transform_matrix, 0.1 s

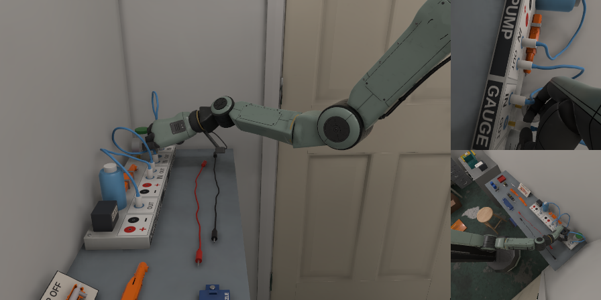R 865 15 65, 83 -23 -50, 30 95 7, 1, tips 21 41 129, 24 68 132, 8 54 75, -14 52 67. Base. Camera 106 768 467, 51 -77 -37, -84 -55 0
matrix: -0.463 0.303 0.833 0.865 0.210 0.951 -0.229 0.015 -0.861 0.068 -0.504 0.065; gripper: 0.001; thumb: 0.021 0.041 0.129; index: 0.024 0.068 0.132; middle: 0.008 0.054 0.075; ring: -0.014 0.052 0.067
base: 0.000 0.000 0.000

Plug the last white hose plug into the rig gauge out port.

matrix: -0.432 0.301 0.850 0.864 0.215 0.950 -0.227 0.016 -0.876 0.085 -0.475 0.064; gripper: 0.000; thumb: 0.025 0.065 0.116; index: 0.030 0.045 0.116; ring: -0.013 0.052 0.066
